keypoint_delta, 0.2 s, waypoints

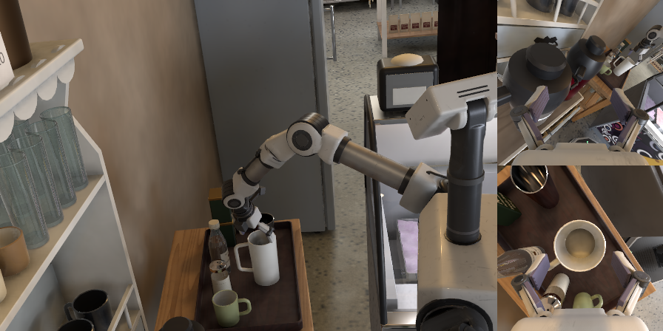R -97 1043 1547, 22 92 33, 83 0 -56, 96. L -202 930 829, -41 37 83, 72 -43 55, 96. Camera 2081, -6 46 89, 99 12 0

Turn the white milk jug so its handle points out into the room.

R506524509499501499499501500 L500500500500500500500500500
